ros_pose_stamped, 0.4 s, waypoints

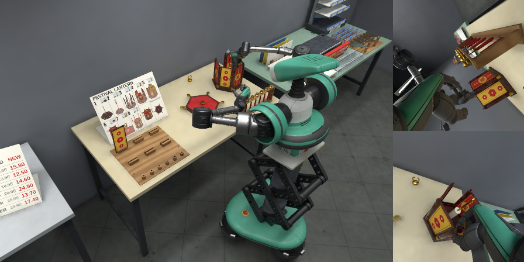R 674 -232 188, -3 4 -100, 89 -45 -4, 5, tips 15 33 123, 16 60 125, 7 45 65, -10 42 57, -22 42 52. L 481 -78 192, 96 -28 -9, 28 96 1, 42, tips 15 -19 125, 24 -75 126, 7 -75 125, -10 -40 66, -21 -39 59. Base. Camera -528 1133 1323, 54 -47 -69, -64 -77 3
right_pose: {position: {x: 0.6740, y: -0.2324, z: 0.1884}, orientation: {x: -0.852, y: -0.523, z: 0.001, w: 0.024}}
right_gripper: {position: 0.0047}
right_thumb: {thumb_x: 0.0151, thumb_y: 0.0329, thumb_z: 0.1235}
right_index: {index_x: 0.0159, index_y: 0.0603, index_z: 0.1253}
right_middle: {middle_x: 0.0067, middle_y: 0.0449, middle_z: 0.0648}
right_ring: {ring_x: -0.0102, ring_y: 0.0424, ring_z: 0.0571}
right_little: {little_x: -0.0216, little_y: 0.0416, little_z: 0.0521}
left_pose: {position: {x: 0.4809, y: -0.0783, z: 0.1916}, orientation: {x: 0.106, y: 0.729, z: -0.093, w: 0.670}}
left_gripper: {position: 0.0416}
left_thumb: {thumb_x: 0.0151, thumb_y: -0.0185, thumb_z: 0.1245}
left_index: {index_x: 0.0242, index_y: -0.0751, index_z: 0.1256}
left_middle: {middle_x: 0.0065, middle_y: -0.0752, middle_z: 0.1251}
left_ring: {ring_x: -0.0101, ring_y: -0.0405, ring_z: 0.0660}
left_little: {little_x: -0.0215, little_y: -0.0386, little_z: 0.0594}
base: {forward: 0.0000, left: 0.0000, turn_left: 0.000}

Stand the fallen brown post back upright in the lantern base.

right_pose: {position: {x: 0.6731, y: -0.2322, z: 0.1746}, orientation: {x: -0.852, y: -0.523, z: 0.002, w: 0.024}}
right_gripper: {position: 0.0000}
right_thumb: {thumb_x: 0.0156, thumb_y: 0.0388, thumb_z: 0.1223}
right_index: {index_x: 0.0168, index_y: 0.0539, index_z: 0.1232}
right_ring: {ring_x: -0.0103, ring_y: 0.0426, ring_z: 0.0568}
right_little: {little_x: -0.0213, little_y: 0.0416, little_z: 0.0521}
left_pose: {position: {x: 0.4808, y: -0.0783, z: 0.1916}, orientation: {x: 0.106, y: 0.729, z: -0.093, w: 0.670}}
left_gripper: {position: 0.0417}
left_thumb: {thumb_x: 0.0153, thumb_y: -0.0186, thumb_z: 0.1246}
left_index: {index_x: 0.0242, index_y: -0.0752, index_z: 0.1256}
left_middle: {middle_x: 0.0065, middle_y: -0.0757, middle_z: 0.1253}
left_ring: {ring_x: -0.0102, ring_y: -0.0402, ring_z: 0.0656}
left_little: {little_x: -0.0212, little_y: -0.0386, little_z: 0.0593}
base: {forward: -0.0001, left: 0.0000, turn_left: 0.000}
